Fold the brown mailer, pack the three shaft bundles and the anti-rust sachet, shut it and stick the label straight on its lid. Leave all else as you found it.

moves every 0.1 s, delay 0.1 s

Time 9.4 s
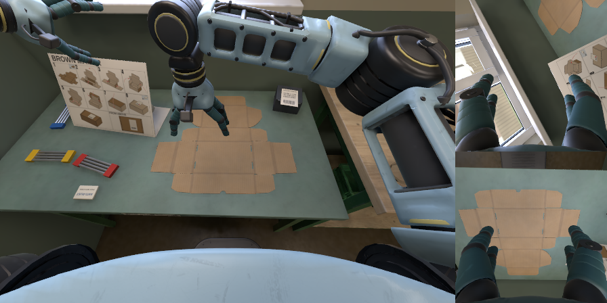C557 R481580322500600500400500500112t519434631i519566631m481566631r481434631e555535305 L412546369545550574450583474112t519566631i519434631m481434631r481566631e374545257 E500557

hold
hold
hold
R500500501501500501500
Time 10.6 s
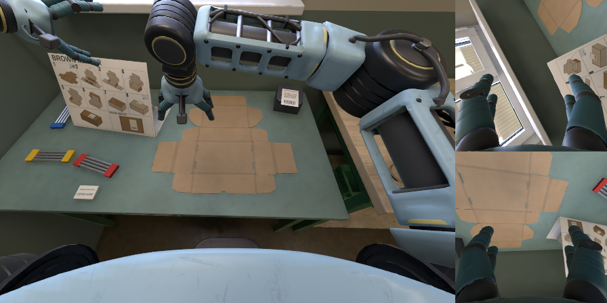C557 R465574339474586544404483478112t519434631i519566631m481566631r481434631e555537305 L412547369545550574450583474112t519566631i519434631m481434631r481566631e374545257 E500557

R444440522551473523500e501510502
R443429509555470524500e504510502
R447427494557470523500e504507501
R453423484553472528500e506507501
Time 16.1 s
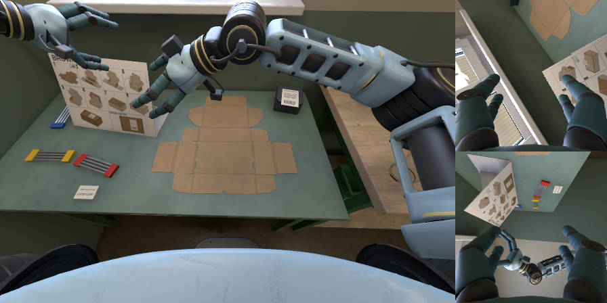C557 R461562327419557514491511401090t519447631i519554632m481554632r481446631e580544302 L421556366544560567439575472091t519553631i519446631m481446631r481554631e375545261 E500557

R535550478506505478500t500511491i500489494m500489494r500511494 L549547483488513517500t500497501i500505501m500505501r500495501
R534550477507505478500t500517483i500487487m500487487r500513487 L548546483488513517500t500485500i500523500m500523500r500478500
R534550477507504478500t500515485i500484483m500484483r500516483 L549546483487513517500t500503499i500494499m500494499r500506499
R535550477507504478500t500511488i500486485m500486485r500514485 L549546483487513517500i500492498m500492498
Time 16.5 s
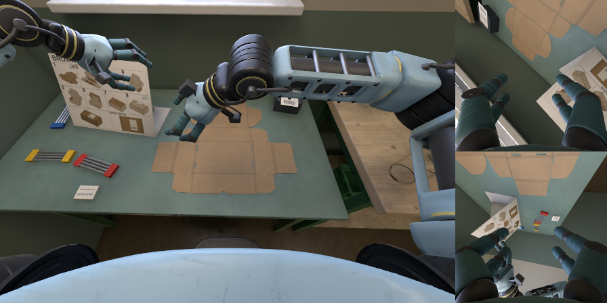C557 R472578320436573523489521403055t519467619i519538623m481538623r481462623e584541300 L437571361539576551423558473065t519542632i519461633m481461633r481539633e378545269 E500557

R535551477507504478500t500508493i500490489m500490489r500510489 L550546483488513517500t500508499r500511498e523497537
R535551477507505478500t500507496i500492493m500492493r500509493 L550546484488513517500
R534551477507505478500t500503499i500493497m500493497r500507497e487498504 L550546483488513517500
R534550477507505478500t500503500i500497499m500497499r500503499 L549547483488513517500
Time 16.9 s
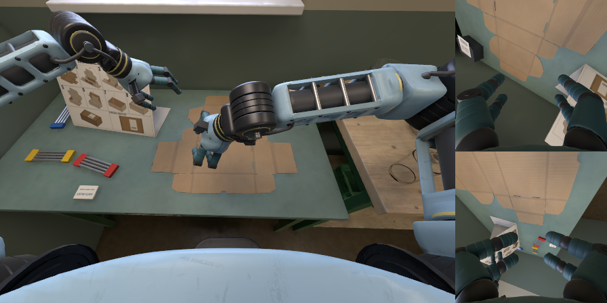C557 R483595313455584532491531405031t519478609i519524610m481525610r481476610e583541301 L452587355530589535410538479084t519550631i519450631m481450631r481549631e386544281 E500557

R534551478507505478500t500502499i500500499m500500499r500502499 L550547483488513517500
R534551477507505478500t500504499i500497498m500497498r500505498 L550547483488513517500
R534551477507505478500t500501500i500498500m500498500r500501500 L550547483488513517500
R534551477507505478500t500499500e465514510 L550547483488513517500
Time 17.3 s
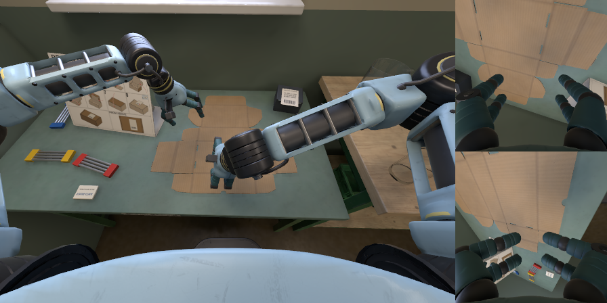C557 R495612307478589540494540409025t519481609i519521608m481521608r481480608e577543303 L468602350516597518402518489084t519550631i519450631m481450631r481550631e401546295 E500557

R532548478507505479500 L547545483489512516500
R523535484505504484500t500499500 L534532487492509511500
R513519490 L519517492
hold
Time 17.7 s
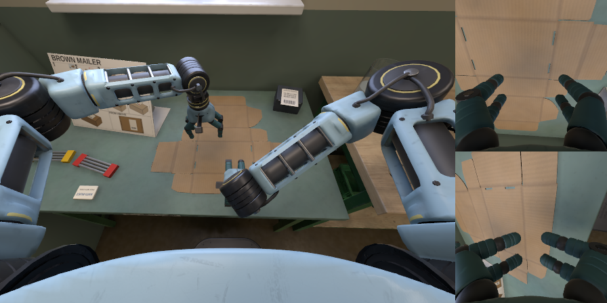C557 R504626301498588547499547412025t519479609i519521609m481521609r481479609e567548305 L481616345501600505400501500084t519550631i519450631m481450631r481550631e417549302 E500557

hold
hold
hold
hold
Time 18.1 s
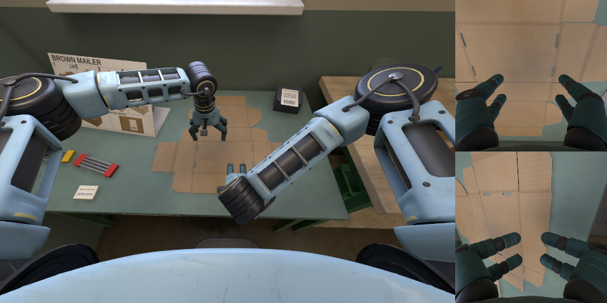C557 R505627300501588547499547412025t519479609i519521609m481521609r481479609e567548306 L482617345500600505400500501084t519550631i519450631m481450631r481550631e417549303 E500557

hold
R499500500
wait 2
R500500499 L500499499
hold
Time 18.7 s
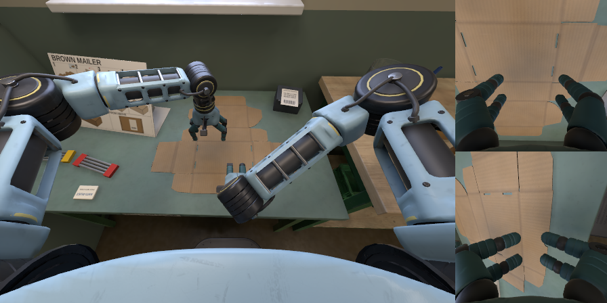C557 R505627300501588547499547412025t519479609i519521609m481521609r481479609e566548306 L482617345500600505400500501084t519550631i519450631m481450631r481550631e417549303 E500557

hold
R500510500 L500516499
R500521500 L500533500
R500530501 L500548500
R500531501500499500500 L500552500
R500522501 L500546500
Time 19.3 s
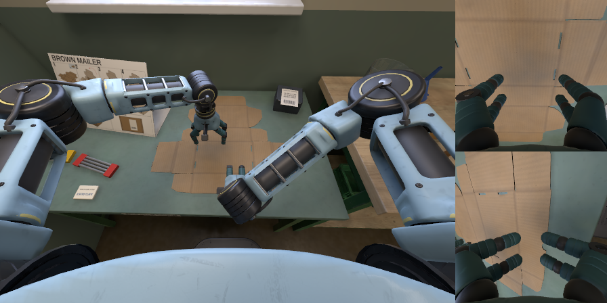C557 R505634301501588547499547412025t519479609i519521609m481521609r481479609e565553306 L482627345500600505400500501084t519550631i519450631m481450631r481550631e419555303 E500557

R501512500 L500538499
R501504499 L500530499
L500523499
L500516498
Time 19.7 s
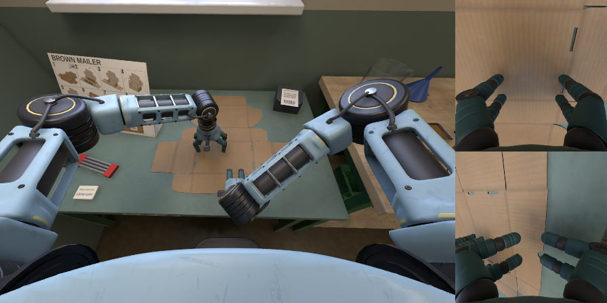C557 R505638301500588547500547412025t519479609i519521609m481521609r481479609e565555306 L482640345500600505400500501084t519550631i519450631m481450631r481550631e421561303 E500557

hold
L499507499t500499500
hold
hold
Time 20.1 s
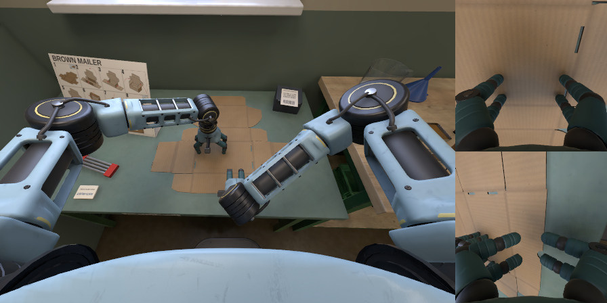C557 R505638302500588547500547412025t519479609i519521609m481521609r481479609e565555306 L482641346500600504400500501085t519551631i519450630m481450631r481550631e421561304 E500557

hold
Lt500498501i500501501
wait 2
R499499501
Li500501501
Lt500498501
R500500500
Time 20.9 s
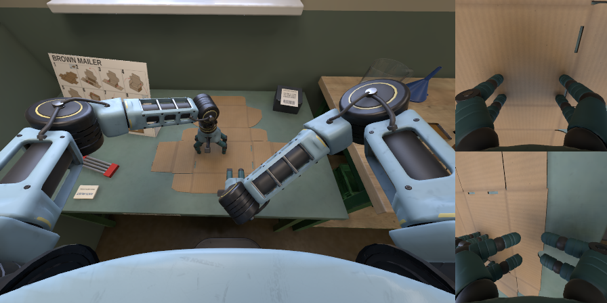C557 R504638302500588547500547412025t519479609i519521609m481521609r481479609e565555306 L482641346500600504400500501085t519551631i519450631m481450631r481550631e421561304 E500557

Lt500497501i500501501
hold
R500504500
R500512500
R500518500e495508500
R500519500
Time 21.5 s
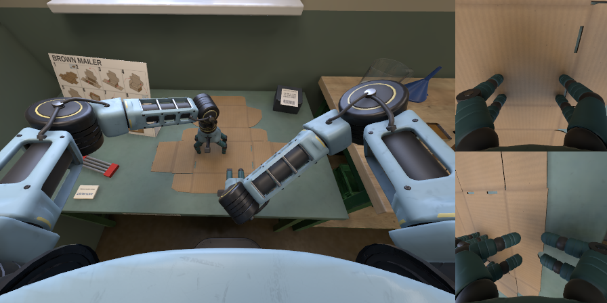C557 R505640302500588547500547412025t519479609i519521609m481521609r481479609e564556306 L482641346500600504400500501085t519551631i519450631m481450631r481550631e422561304 E500557

R500515500 Lt499497501
Li500502501
R500503502
R500501506
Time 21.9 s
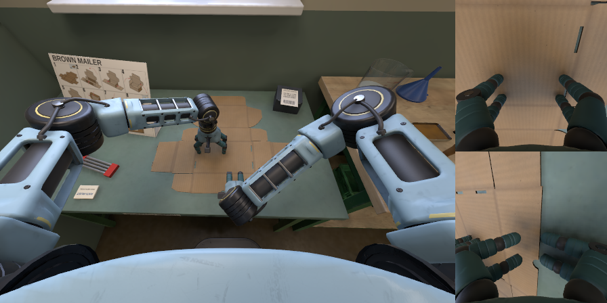C557 R504645302500588547500547412025t519479609i519520609m481520609r481479609e563558306 L482641346500600504400500501085t518550631i519450631m481450631r481550631e422561304 E500557

R500501509
R500501511
R501501510m500501501 Lt500496501
Ri500501501
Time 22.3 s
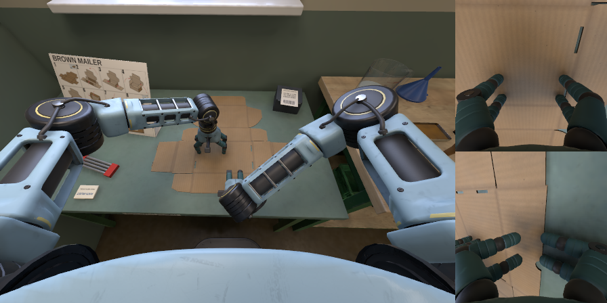C557 R504645304500588547500547412025t519479609i519521609m481520609r481479609e564557307 L482641346500600504400500501085t518551631i519450631m481450631r481550631e422561304 E500557

hold
hold
Ri500499501
hold
R500502505i500498501
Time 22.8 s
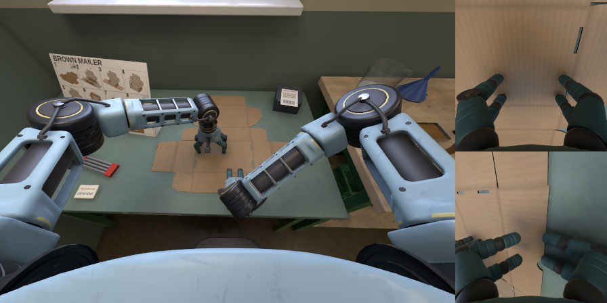C557 R505644305500588547500547412026t519479609i519522609m481522609r481479609e564557307 L482641347500600505400500501085t518550631i519449631m481450631r481550631e422561305 E500557

R500501506 Li500503500
R500499508m500498501
R500497508 Lt501496500
R499496506i500497501
R499495505m500497500 Li500503501
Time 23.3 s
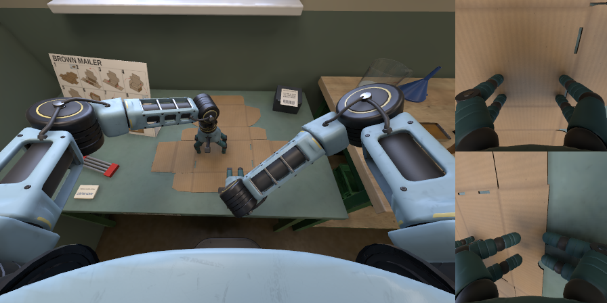C557 R505644306500588547500547412027t519479609i519523610m481523610r481479609e565556307 L482641347500600504400500501085t518551631i519450631m481450631r481550631e421561304 E500557

R499494504i500496499m500495499
R499493504i500495498 Lt501495501
R499493504i500494498m500494498
R499492505i500494497m500493497
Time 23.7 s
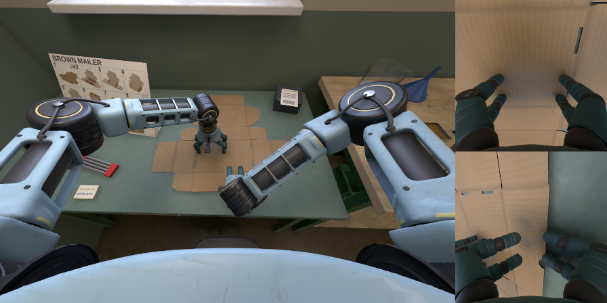C557 R505642306500588547500547412028t519479609i519523611m481524611r481479609e565555307 L482641347500600505400500501085t519551631i519450631m481450631r481550631e421561304 E500557

R499491505i500493497
R499490506i500493496m500493497
R499491505i500498498m500496498
R500487506i500502500m500501500
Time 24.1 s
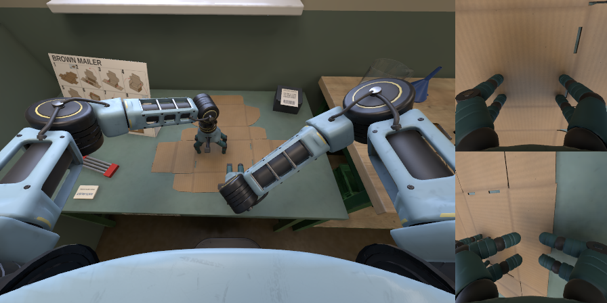C557 R505639307500588547500547412022t519479609i519518608m481517608r481479609e566554306 L482641346500600504400500501085t519550631i519450631m481450631r481550631e422561304 E500557

R500482509i500503501m500503501e505486500 Lt500495501
R500478515e507480499 Lt500495501
R500477519e508481498 Lt500495502
R500482516 Le502500501
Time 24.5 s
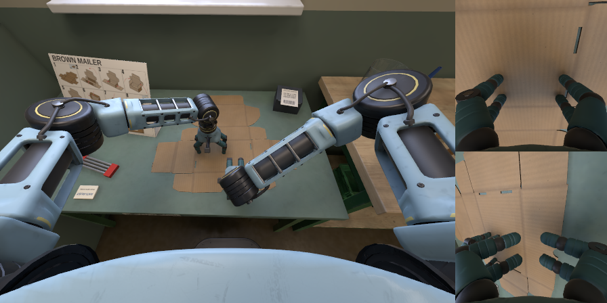C557 R505633312500588547500547412024t519479609i519520609m481520609r481479609e568548306 L482641346500600504400500501085t519550631i519449631m481450631r481550631e421561304 E500557

hold
Lt500495501i500504501
Li500504502
hold
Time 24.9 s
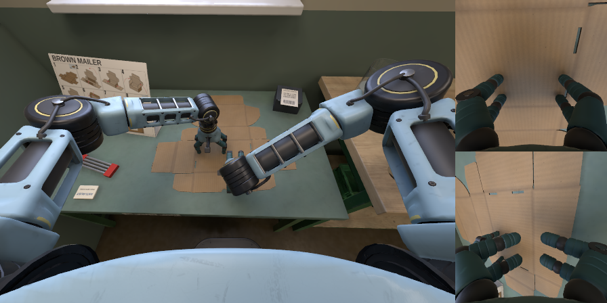C557 R505630314500588547500547412024t519479609i519520609m481520609r481479609e569546306 L482641346499600504400499501084t519550632i519450631m481450631r481550631e422560304 E500557

hold
R501499489 L499503499501499500500i500504501
R502497478500499500500 L499498500501498500500
R503496469500498500500 L499493501501497500500
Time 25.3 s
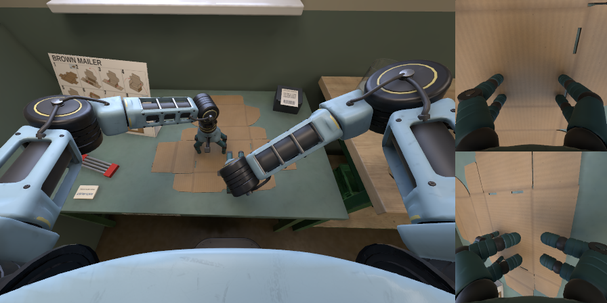C557 R505630311500588547500547412024t519479609i519520609m481520609r481479609e569546305 L482641346500600504400500500084t518549632i519449632m481450631r481550631e422560304 E500557

R503496467500497500500 L501489502501497500500i500505500
R502504473 L513489503t500501499i500501499
R501514482 L526493504t500504499i500498499
R501525493 L538497505i500497499
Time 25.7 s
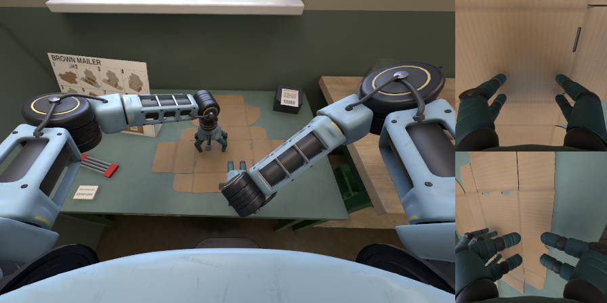C557 R506630302499588547502547412024t519479609i519520609m481520609r481479609e568548306 L485638347500600505400500498079t519547632i519453631m481450631r481550631e424559304 E500557

R501530500 L543500506
R501531503e493517500 L544500505
R501528503e494513500 L541501504t500501500i500499500
R500522503 L530504502
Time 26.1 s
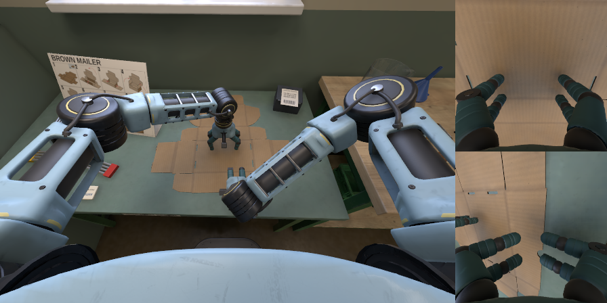C557 R505640303499588547502547412024t519479609i519520609m481520609r481479609e565554306 L498638349499600504400499498083t519550631i519451631m481450631r481550631e437561305 E500557

R500517502 L517509501
R500511501 L506514500
L501515499
R499502502 L499511499
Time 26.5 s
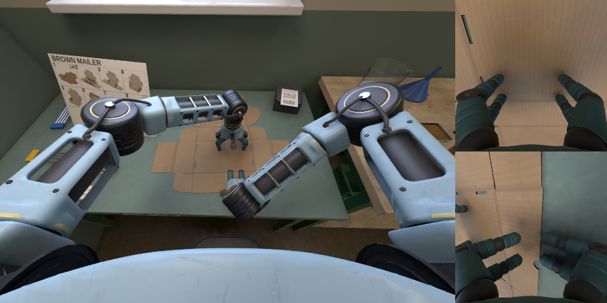C557 R506645304499588547502547412024t519479609i519520609m481520609r481479609e564556306 L503641350500600505400500498084t519550631i519450631m481450631r481550631e443563305 E500557

R500501506
R500501510i500501501 L499510499
R500501511m500502501
R499501508 Lt500499500
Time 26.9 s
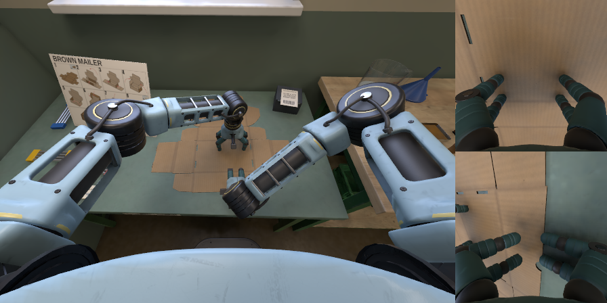C557 R505645306499588547502547412025t519479609i519521609m481520609r481479609e565556307 L503641351500600504400500498084t519551631i519450631m481450631r481550631e443564306 E500557

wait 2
Li500499501
R500502506m500499501 L499509499501500500500t500499501
hold
Ri500498501 Li500499501
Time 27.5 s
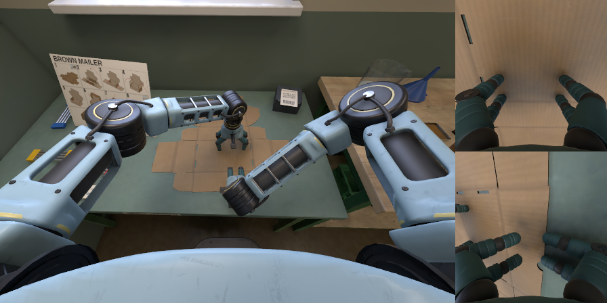C557 R505645307499589546503546411027t519479609i519522609m481522609r481479609e566556307 L503641351500600505400500497084t518550631i519450631m481450631r481550631e443564306 E500557

R500501507m500498501 Li500499501
R499500508i500497502 Lt501498501
R499498509
R499497510m500497501
R499497509i500495500 L499510499
Ri500494499m500495499
